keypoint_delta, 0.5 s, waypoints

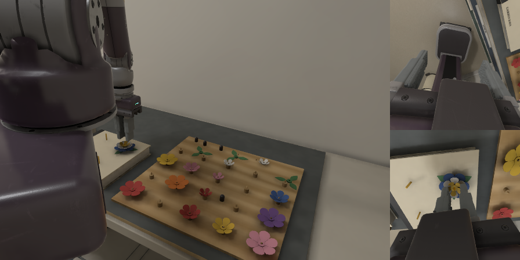R -194 372 703, 0 100 0, 92 0 -40, 19. L -473 193 489, 0 100 0, 92 0 39, 94. Base. Camera 469, 2 44 90, 100 -4 0

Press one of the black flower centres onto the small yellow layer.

R644492552500500502499500499 L500500500501500500501500500 B500500500
